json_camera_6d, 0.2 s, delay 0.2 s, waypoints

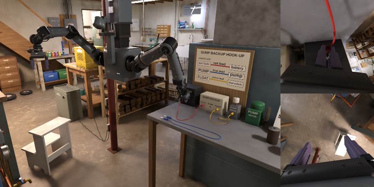R -754 -193 1547, 1 97 25, -100 2 -2, 94. L 373 54 1716, 29 51 81, -66 -50 56, 13. Base. Camera 653, -1 -95 -31
{"right": {"position": [-0.754, -0.193, 1.547], "rotation": [0.021, 0.251, -0.968, -1.000, 0.016, -0.017], "gripper": 0.094}, "left": {"position": [0.373, 0.054, 1.716], "rotation": [-0.692, 0.696, -0.191, -0.660, -0.503, 0.557], "gripper": 0.013}, "base": [0.000, 0.000, 0.000]}

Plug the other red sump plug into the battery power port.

{"right": {"position": [-0.753, -0.192, 1.548], "rotation": [0.020, 0.251, -0.968, -1.000, 0.017, -0.017], "gripper": 0.094}, "left": {"position": [0.392, 0.045, 1.731], "rotation": [-0.685, 0.706, -0.180, -0.663, -0.502, 0.555], "gripper": 0.000}, "base": [0.000, 0.000, 0.000]}
